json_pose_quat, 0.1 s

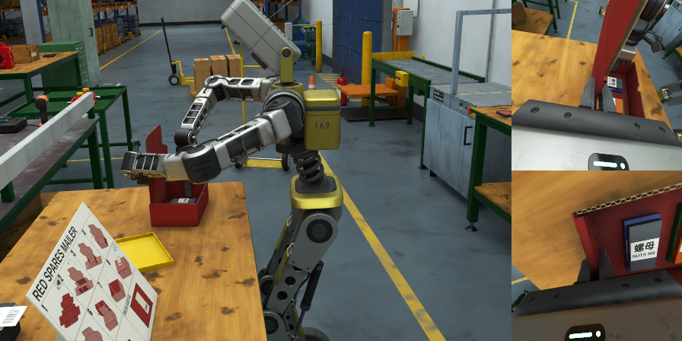R 406 -118 834, 0 0 -100, 0 100 0, 9. L 485 70 964, -1 -88 -47, -100 1 -1, 9. Base. Camera 35 1721 1514, 6 -95 -31, -100 -5 -3
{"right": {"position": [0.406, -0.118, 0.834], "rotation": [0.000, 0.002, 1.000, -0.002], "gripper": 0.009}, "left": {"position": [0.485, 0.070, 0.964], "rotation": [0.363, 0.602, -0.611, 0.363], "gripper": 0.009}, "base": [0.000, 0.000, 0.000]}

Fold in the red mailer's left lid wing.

{"right": {"position": [0.406, -0.116, 0.848], "rotation": [0.000, 0.002, 1.000, 0.002], "gripper": 0.026}, "left": {"position": [0.485, 0.068, 0.964], "rotation": [0.361, 0.604, -0.609, 0.365], "gripper": 0.000}}
